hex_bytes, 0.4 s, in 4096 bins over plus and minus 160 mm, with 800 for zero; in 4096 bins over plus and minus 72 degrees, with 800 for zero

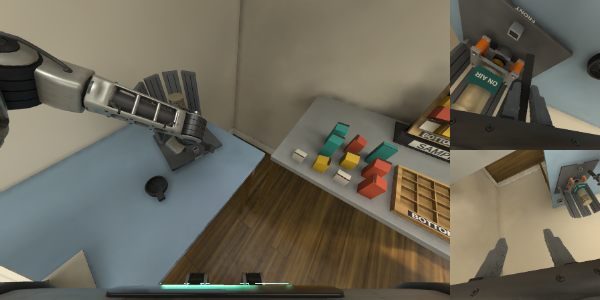R 407 2 420, -46 72 53, -76 -1 -64, 59. L -170 401 381, -44 74 51, -58 20 -79, 15. Base. Head 0 50. Camera 535, 0 77 64, 100 0 0

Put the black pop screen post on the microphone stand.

8008008008008008007699165B380A85A7D3A01ED3800800800800800
